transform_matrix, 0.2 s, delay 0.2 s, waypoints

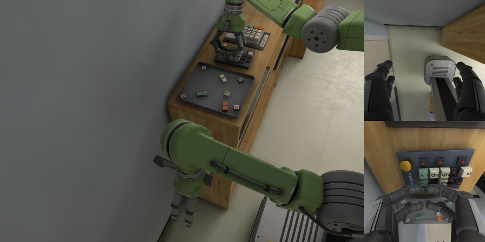R 525 -285 42, -1 31 -95, -100 -2 1, 4, tips 18 -10 131, 18 10 130, -18 10 130, -18 -10 130. L 419 241 63, 0 0 -100, 0 -100 0, 126, tips 18 74 147, 18 -74 147, -18 -74 147, -18 74 147. Base. Camera 284 452 749, 31 -48 -82, -90 -43 -9
right matrix: 0.019 -1.000 -0.013 0.525 -0.951 -0.022 0.310 -0.285 -0.310 0.006 -0.951 0.042; gripper: 0.004; thumb: 0.018 -0.010 0.131; index: 0.018 0.010 0.130; middle: -0.018 0.010 0.130; ring: -0.018 -0.010 0.130
left matrix: 1.000 0.000 -0.002 0.419 0.000 -1.000 0.001 0.241 -0.002 -0.001 -1.000 0.063; gripper: 0.126; thumb: 0.018 0.074 0.147; index: 0.018 -0.074 0.147; middle: -0.018 -0.074 0.147; ring: -0.018 0.074 0.147
base: 0.000 0.000 0.000

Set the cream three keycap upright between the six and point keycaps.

right matrix: 0.112 -0.993 -0.036 0.516 -0.943 -0.118 0.311 -0.272 -0.313 -0.001 -0.950 0.043; gripper: 0.015; thumb: 0.018 -0.016 0.131; index: 0.018 0.016 0.130; middle: -0.018 0.016 0.130; ring: -0.018 -0.016 0.130
left matrix: 1.000 0.000 -0.002 0.420 0.000 -1.000 0.001 0.242 -0.002 -0.001 -1.000 0.063
